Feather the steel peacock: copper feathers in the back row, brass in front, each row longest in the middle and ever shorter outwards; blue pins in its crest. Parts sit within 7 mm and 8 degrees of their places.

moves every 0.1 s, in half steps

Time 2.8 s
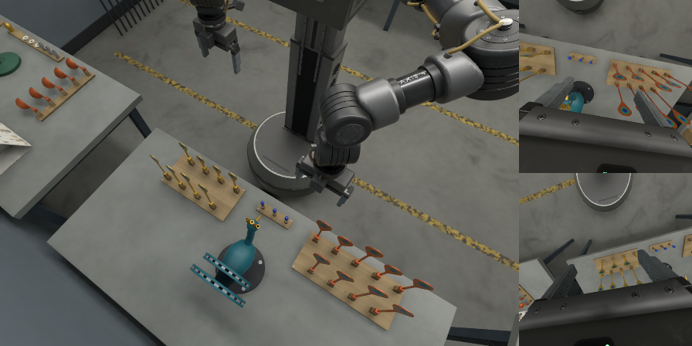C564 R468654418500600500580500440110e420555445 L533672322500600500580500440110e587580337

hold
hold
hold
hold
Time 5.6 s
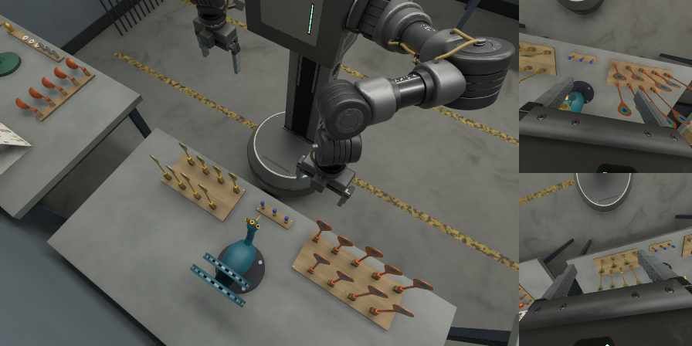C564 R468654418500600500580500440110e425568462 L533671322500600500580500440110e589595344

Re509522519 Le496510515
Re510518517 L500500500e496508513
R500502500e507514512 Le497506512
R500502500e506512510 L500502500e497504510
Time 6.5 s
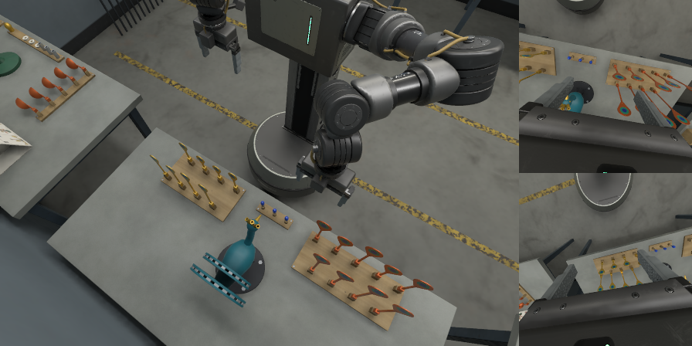C564 R468654418500600500580500440110e427573466 L533671322500600500580500440110e588597347

L506510502500500500460
L512520501500502500460e516504502
L527538499498510501460e532502505
L540554499496518505460e551510504
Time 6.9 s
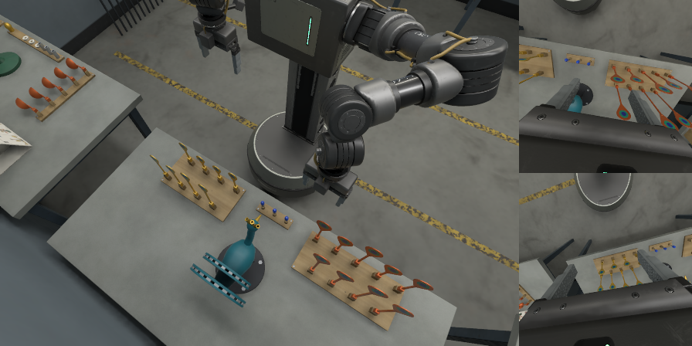C564 R468654418500600500580500440110e427574467 L536676322500600499578500437081e590598348

L554568499493532509460
L563578497491542510460
L564580493487552511470
L560578492482558512500
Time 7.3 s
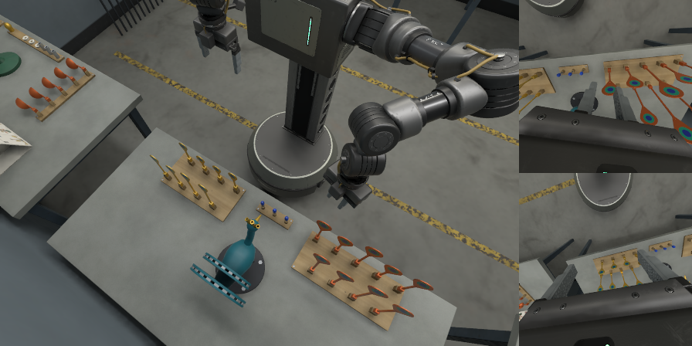C564 R468654418500600500580500440110e427574467 L548691321492599494556499417030e606606347

L550570491478562512500e598580507
L544566492476564512500e595590510
L539562488473566509500e587588516
L534558489469566506500e581584523
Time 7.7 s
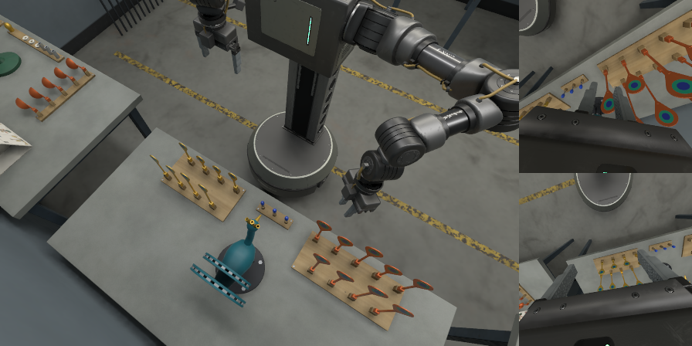C564 R468654418500600500580500440110e427573467 L556704319480596483516486402030e624622349

L528552489465566505500e575578530
L524548490463564504500
L520544489460564501500
L515542490459564499500
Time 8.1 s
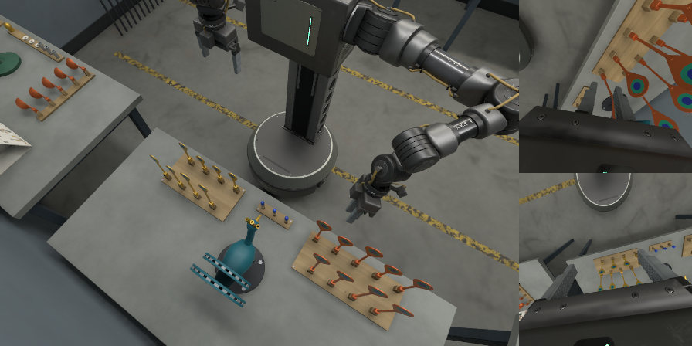C564 R468654418500600500580500440110e427574467 L561713317468590471475463411030e638635355

L511540491455560498500
L509540492454560495500
L504536493452558493500
L502532492448554492500
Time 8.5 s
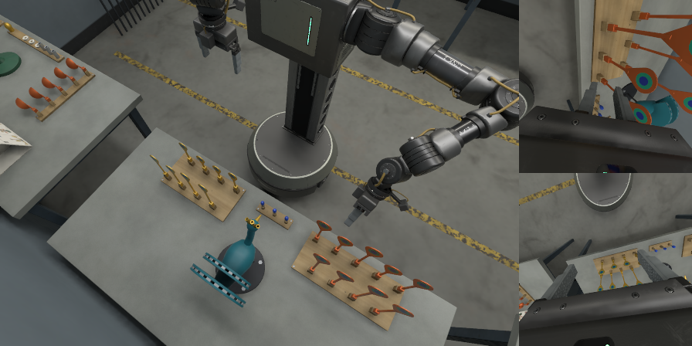C564 R468654418500600500580500440110e427574467 L562721315457581459443441443030e646642362

L498532493447552489500
L495532495446550487500
L491528495444548486500
L490528497440544483500
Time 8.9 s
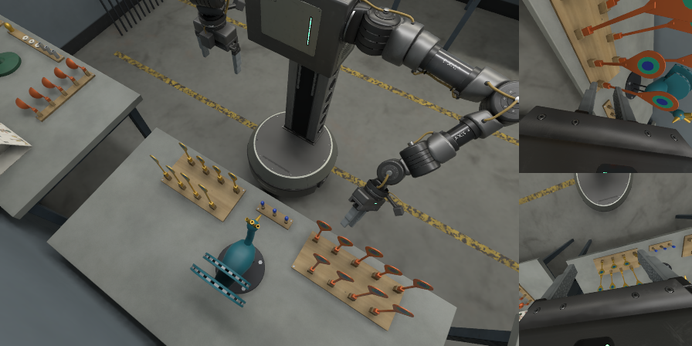C564 R468654418500600500580500440110e427574467 L561727314448568448426434488030e650646365

Re499500502 L488526499439542481500e490528493
L484526499438538478500e478534481
L479526500436536476500e469548477
L476524504433532473500e459556470
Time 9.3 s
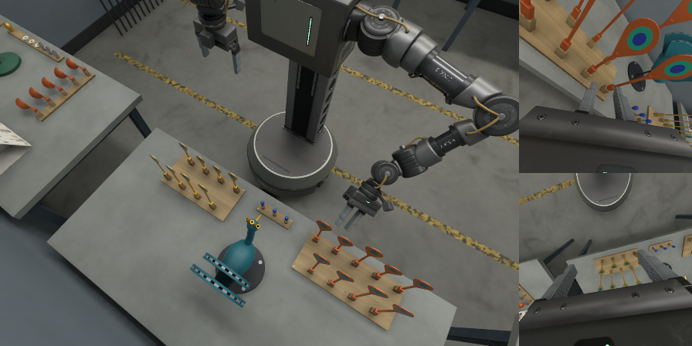C564 R468654418500600500580500440110e427574467 L558732313443552436419451532030e646652363

L473524507435526473500
L470524510433522471500
L465526513437516472500e436596478
L463526514445508474500
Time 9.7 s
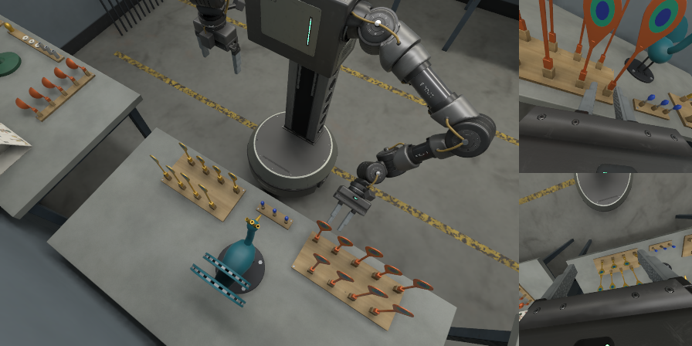C564 R468654418500600500580500440110e427574467 L553736315441536427419481556030e636666357

L461526514461500483500
L460526507476496489500e449578502
L462520487489496495500
L466518472
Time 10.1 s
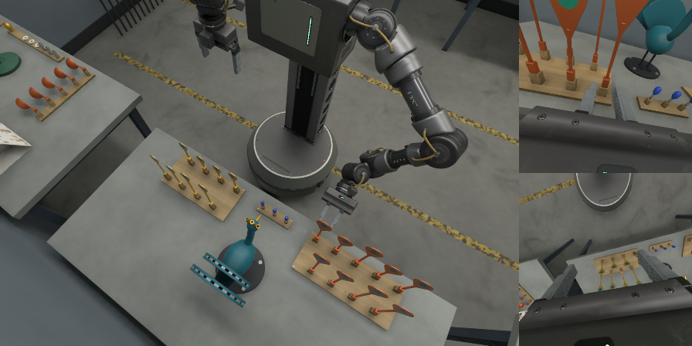C564 R468654418500600500580500440110e427573467 L545742315445526421418500557030e626681357

L468514460498498499500
L470514458
L477510464
L484506477
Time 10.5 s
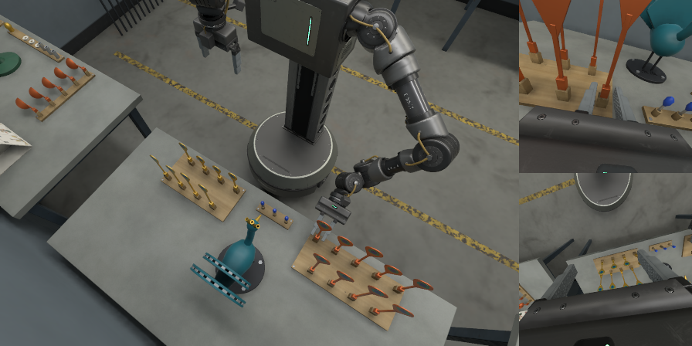C564 R468654418500600500580500440110e427573467 L539744308446526420417500556030e621683355

L493502490
L497500495
hold
hold
hold
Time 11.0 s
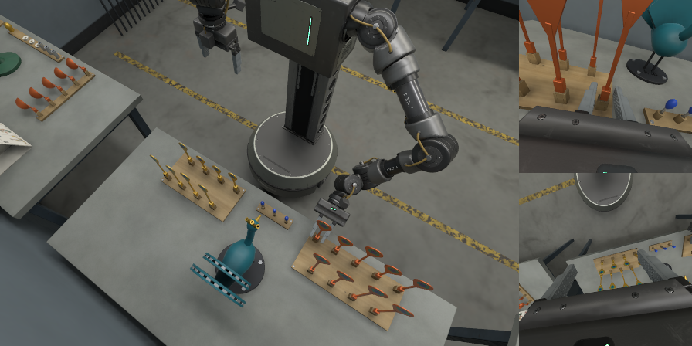C564 R468654418500600500580500440110e427573467 L539744307446526420417500556030e620683354

L499498502500500500479
hold
hold
hold
hold
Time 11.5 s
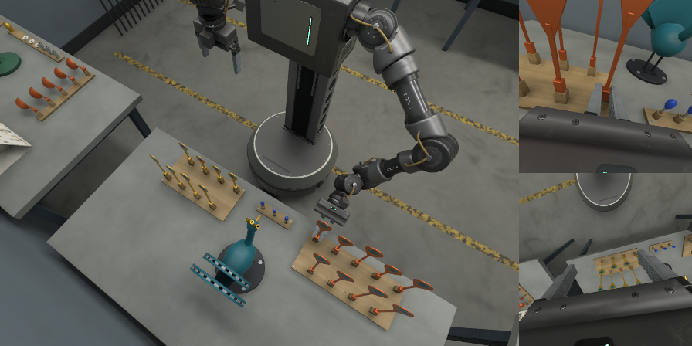C564 R468654418500600500580500440110e427573467 L539744307446526420417500556013e620683354

L500500500
L500500500500500500495
hold
L500496500
L500488500
L500476500
L500466500
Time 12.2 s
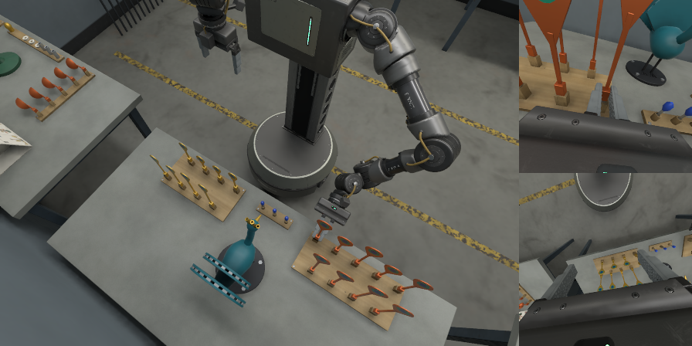C564 R468654418500600500580500440110e427573467 L539742307446526420417500556013e621682354

L500464500
L500468500
L499478502
hold
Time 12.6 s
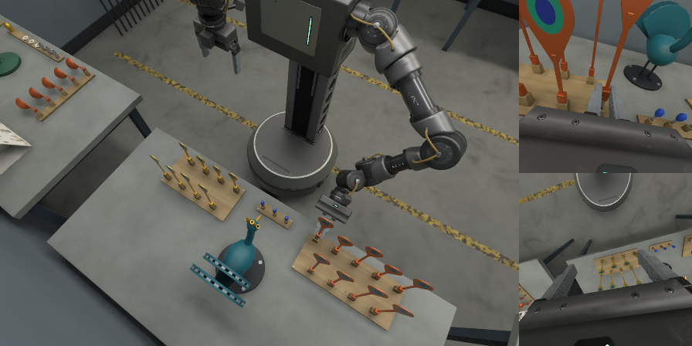C564 R468654418500600500580500440110e427573467 L539736307446526420417500556013e624678354

hold
hold
L494492498
L485482496
L472462490499500498500
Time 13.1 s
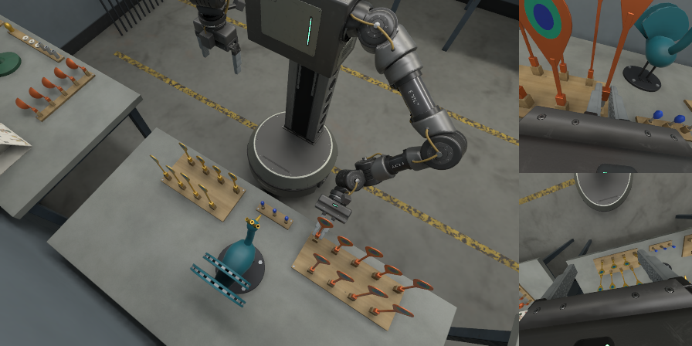C564 R468654418500600500580500440110e427573467 L537735307446526420417500556013e623678353

L462444489497500495500e488474482
L448422485496502493500e484464477
L438412482494502490500e479458473
L431406480493500490500
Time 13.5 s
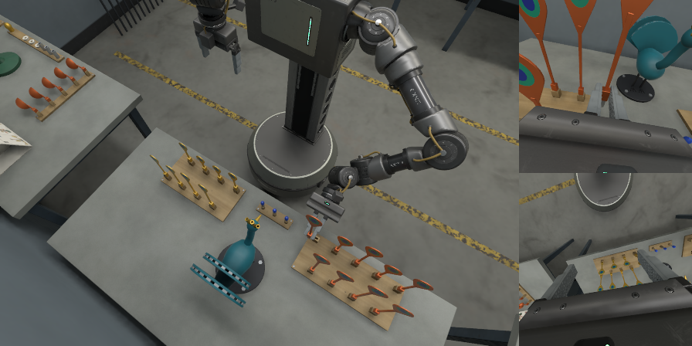C564 R468654418500600500580500440110e427574467 L528722304446527420418506557013e621672349

L427404479493500488500
L424410481492500485500
L421410478490502485500
L419418479490502485500
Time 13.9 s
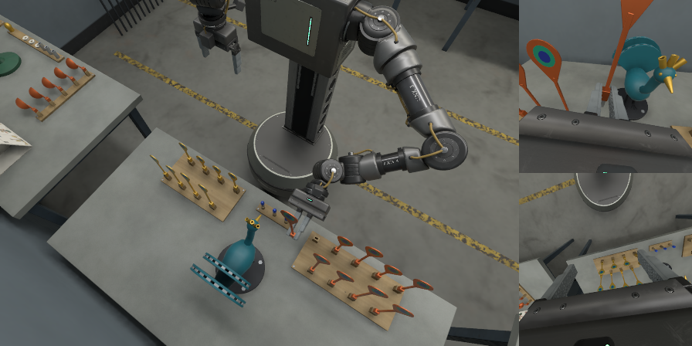C564 R468654418500600500580500440110e427573467 L514704300449527418419517556013e613665344

L415420476488502482500
L411426477487500480500
L407434476486500477500
L405446477486500477500
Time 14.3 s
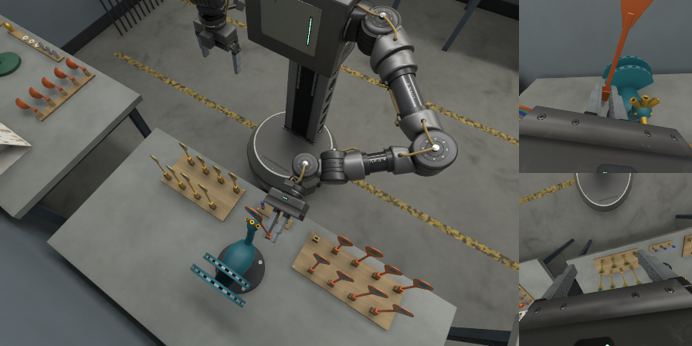C564 R468654418500600500580500440110e427573467 L496690295452526416422532554013e599659339

L403454476484502477500
L400464478484502477500
L398476479482500474500
L395490482482500474500
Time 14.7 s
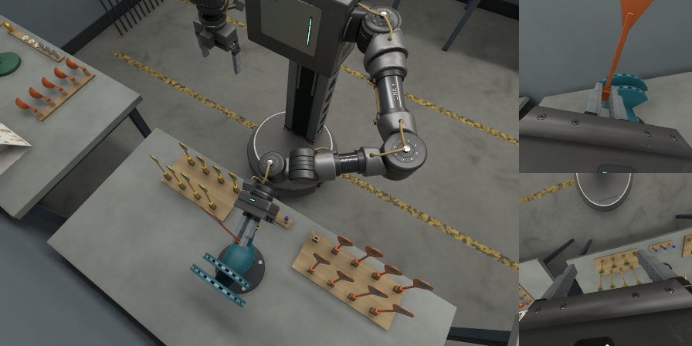C564 R468654418500600500580500440110e427573467 L477682290456525414429550550013e578657337

L394504484480500474500
L396520487482502476500
L398532487481502478500
L403546489485500481500
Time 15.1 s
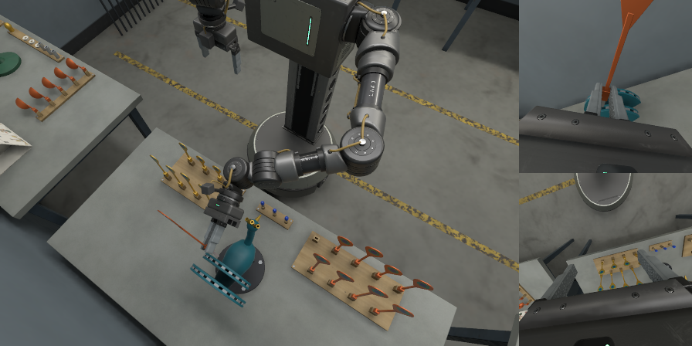C564 R468654418500600500580500440110e427573467 L456685287459521411439566543013e554654340

L413552490486500484500
L428552490491500489500
L448542487
L466530486498502499500
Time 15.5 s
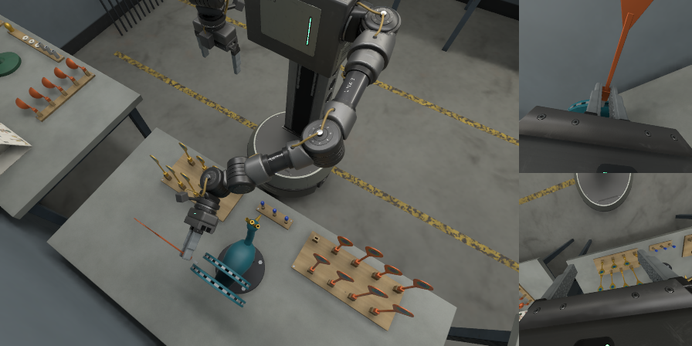C564 R468654418500600500580500440110e427573467 L442694285462518409445574538013e535658349

L481518486
hold
hold
L500500500
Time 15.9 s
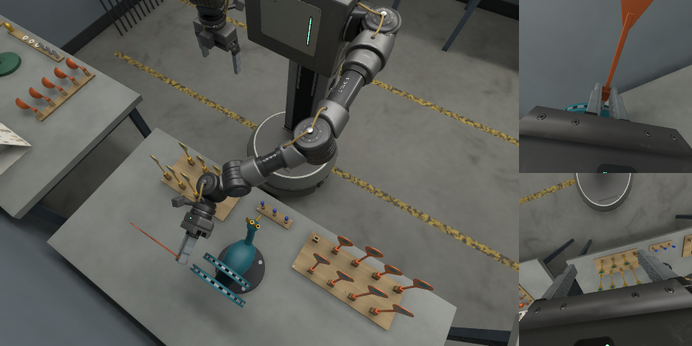C564 R468654418500600500580500440110e427573467 L439697283461518410445574538013e531660352

hold
hold
L502500501500498500500
L504500499
L507504496500498500500
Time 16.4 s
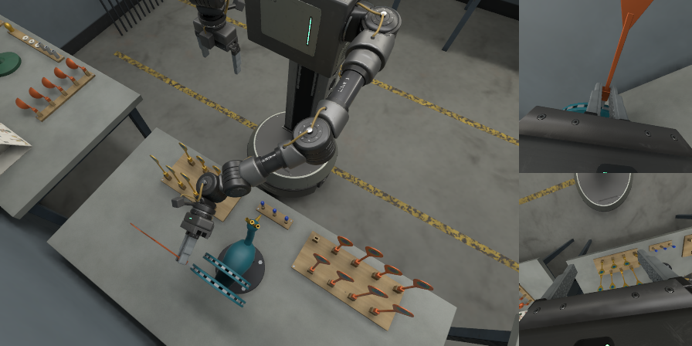C564 R468654418500600500580500440110e427573467 L439697283462518409445574538013e531660352

L510508493
L513512491
L513514491
L515514492
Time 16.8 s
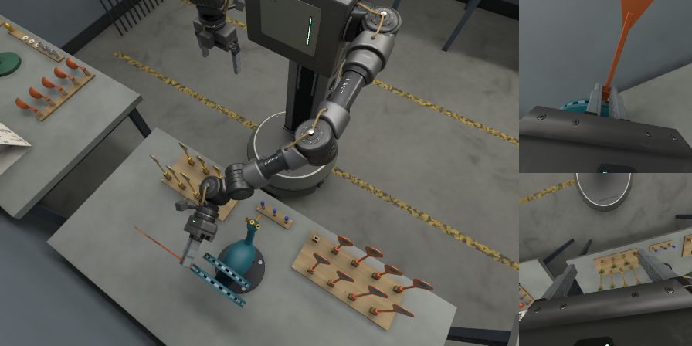C564 R468654418500600500580500440110e427573467 L442699281462518409445574538013e532661352

L515514492
L512512493
L508508494
L505504497
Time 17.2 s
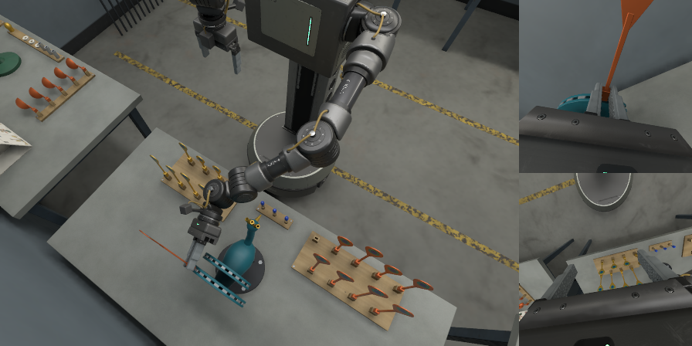C564 R468654418500600500580500440110e427573467 L444702279462518409445574538013e533662351

hold
hold
hold
L502500501500498500510
L502500501500498500505
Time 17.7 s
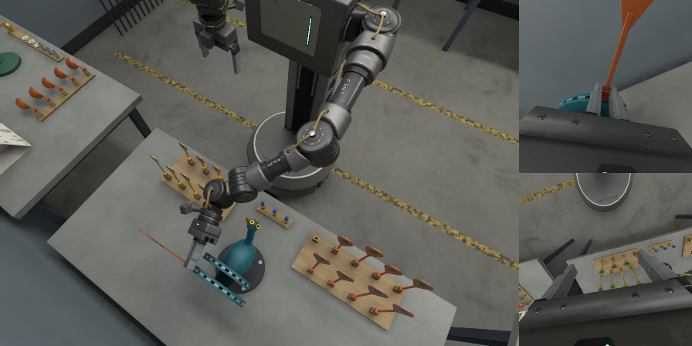C564 R468654418500600500580500440110e427573467 L444702280462517409445574537013e533662351

hold
L500500500
hold
L504498509
L509494521
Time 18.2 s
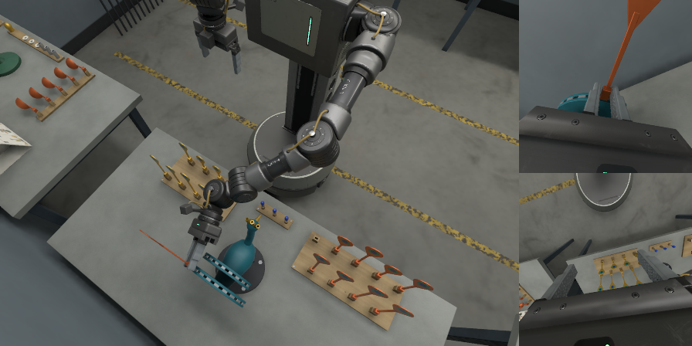C564 R468654418500600500580500440110e427573467 L444702279463517409444574537018e534662351

L516490538
L524486553500502500512
L545476563502504499500
L562464566504504499500
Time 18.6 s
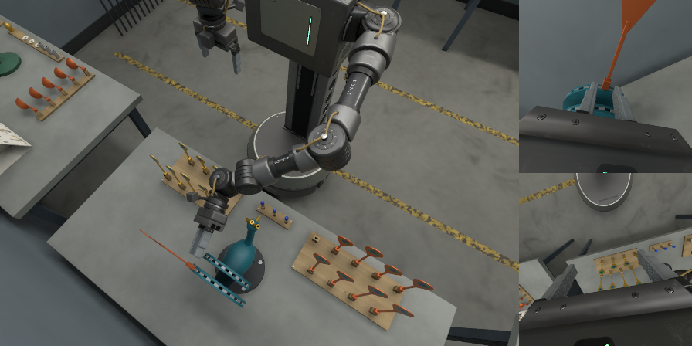C564 R468654418500600500580500440110e427574467 L448700288462518409445574538028e542659346

L579452558509506498500
L588444548511508499500
L598438534513510498500
L601442527513512499500
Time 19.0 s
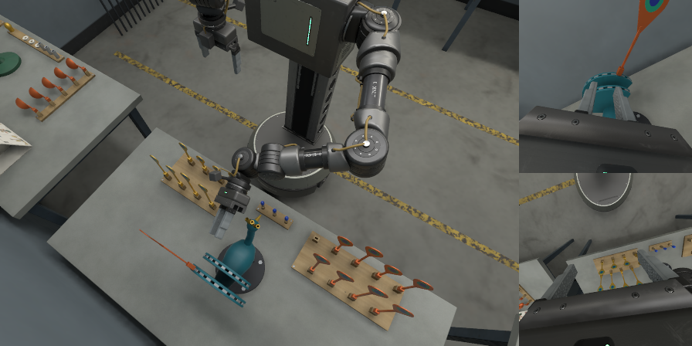C564 R468654418500600500580500440110e427574467 L465689299457525413448572546030e563656338

L607448520514510502500
L608458516514510508500
L607474512516508515500e626534511
L601492512518506524500
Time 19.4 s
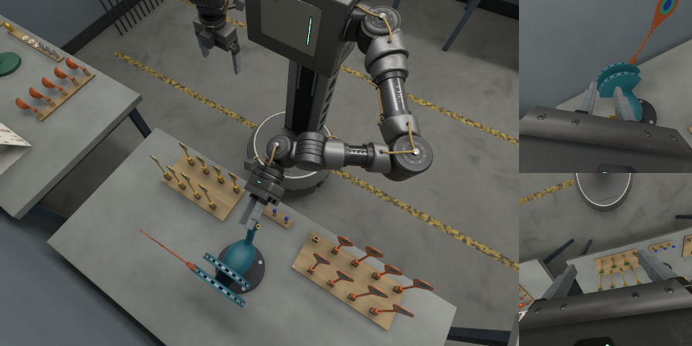C564 R468654418500600500580500440110e427574467 L486681303450531419448565556030e588662338

L594510512518502530500
L586522512517500534500
L580534510517500534500
L578542512515498535500
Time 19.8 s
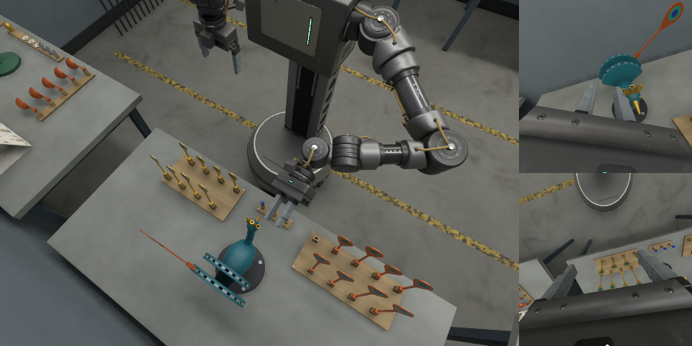C564 R468654418500600500580500440110e427574467 L503685305443529423437545564030e612664344

L576548509513498535500
L576554509511496534500
L577560507509496534500
L579568508507494533500
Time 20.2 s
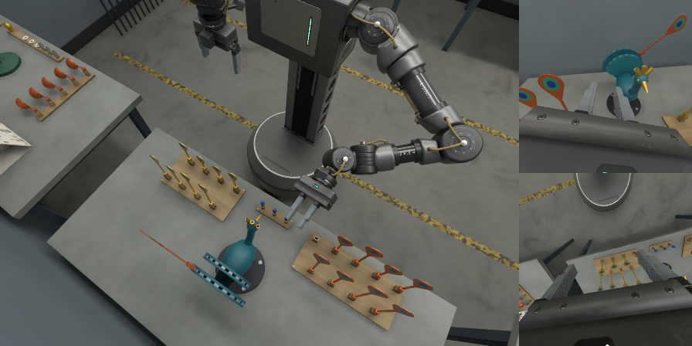C564 R468654418500600500580500440110e427574467 L518695307438522425428523566030e627671352

L579574506506494531500
L579580508504494528500
L579586506501494525500
L577586505500494523500
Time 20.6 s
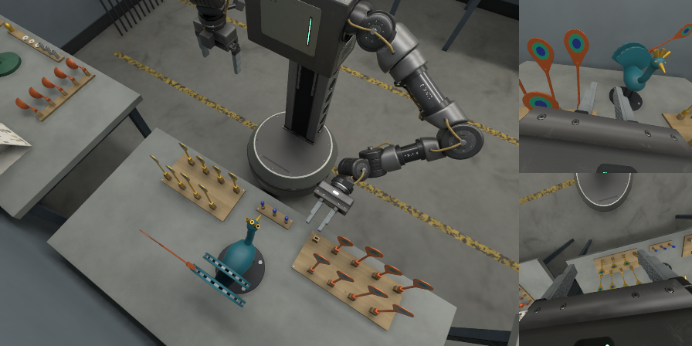C564 R468654418500600500580500440110e427574467 L534710308438513423423507563030e635677360

L576588503499494518500
L575590501498492516500
L573592498495492511500
L570590495494492507500e490546522
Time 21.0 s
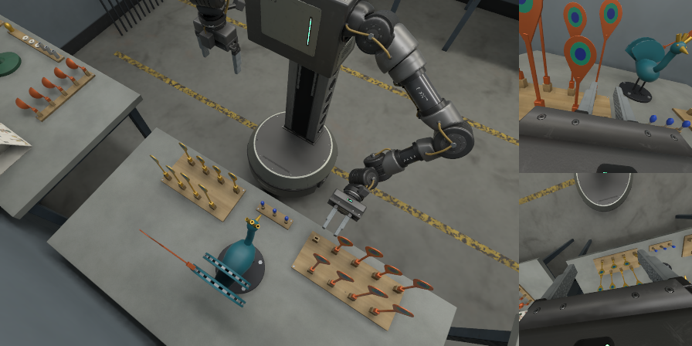C564 R468654418500600500580500440110e427574467 L547726308440506421420499560030e636685366

L560584488493494502500
L545570482493494502500
L526554476
L509534469498496501500
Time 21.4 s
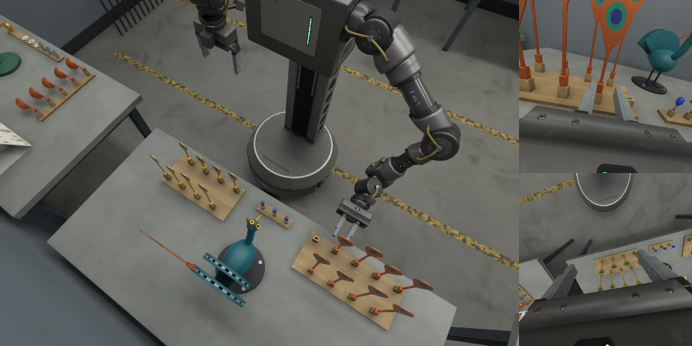C564 R468654418500600500580500440110e427574467 L558742305442500418418500558030e633693370

L490516462
L476506460
L477498464
L482498476
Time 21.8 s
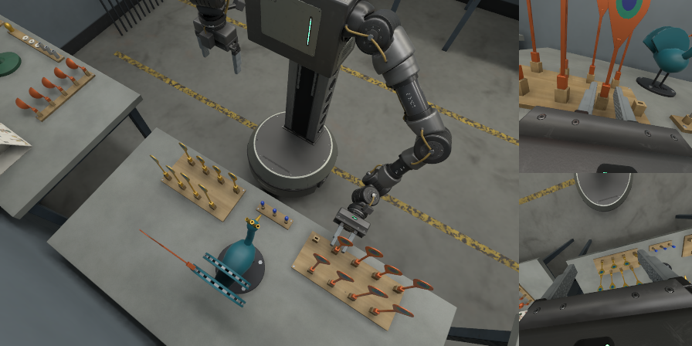C564 R468654418500600500580500440110e427574467 L555744298443499418418500557030e629696368

L493500488
hold
L500500500
hold
hold
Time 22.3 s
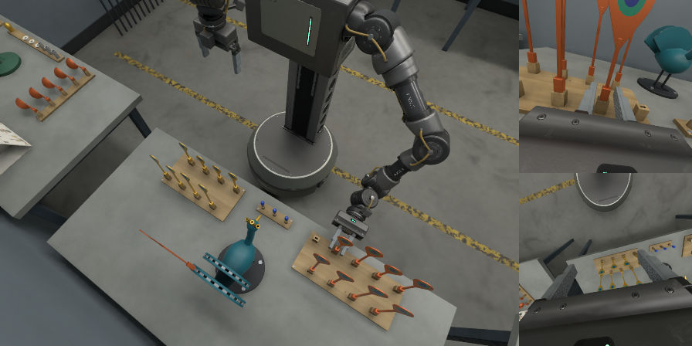C564 R468654418500600500580500440110e427574467 L554744296443500418418500557030e628696368

L500500500501500498478
hold
L500498500500500500500
hold
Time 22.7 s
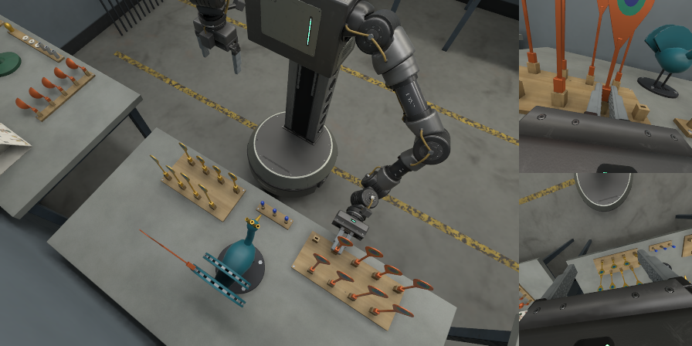C564 R468654418500600500580500440110e427574467 L554744296443500418418500557013e628696368

hold
L500500500500500500495
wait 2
L499494502
L499488502
L500476500
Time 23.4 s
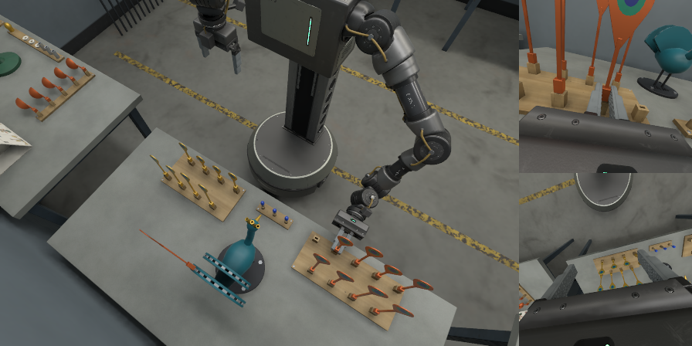C564 R468654418500600500580500440110e427574467 L554744296443500418418500557013e628695367

L500466500
L500462500
L500468500
L500478500
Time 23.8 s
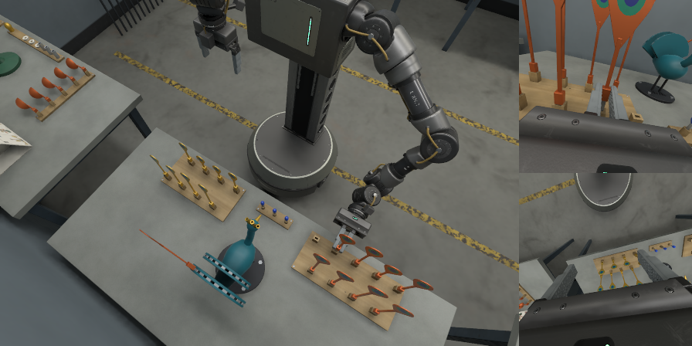C564 R468654418500600500580500440110e427574467 L554737296443501418418500557013e631691366

L500488500
hold
hold
L489496501
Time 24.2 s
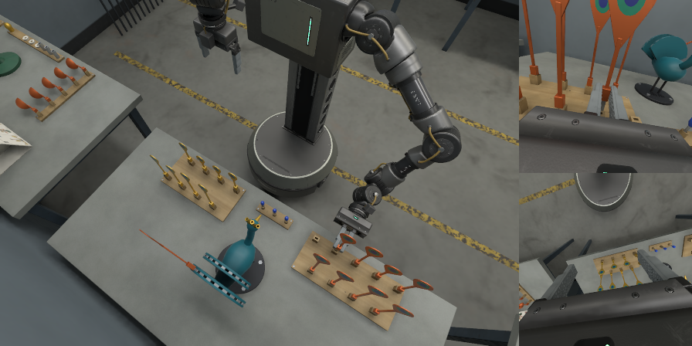C564 R468654418500600500580500440110e427574467 L554736296443500418418500557013e632690366

L475490499
L452480499
L434468498
L417450499501500498500
